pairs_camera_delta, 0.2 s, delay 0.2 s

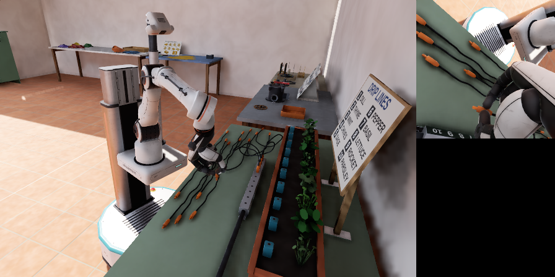R 38 132 916, 60 72 35, -66 21 72, 0, tips 25 53 155, 26 78 157, 10 64 88, -14 61 79, -31 59 72. Base. Camera 1420, 3 -90 -43

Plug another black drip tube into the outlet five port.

position x=+70 y=-21 z=+43 rotation rx=+19.0 ry=+10.4 rz=+0.7 thumb thumb_x=+2 thumb_y=+11 thumb_z=-6 index index_x=+2 index_y=-11 index_z=-6 middle middle_x=+0 middle_y=+0 middle_z=+0 ring ring_x=+0 ring_y=+0 ring_z=+0 little little_x=+1 little_y=+0 little_z=+0 | base forward=+0 left=+0 turn_left=+0.0
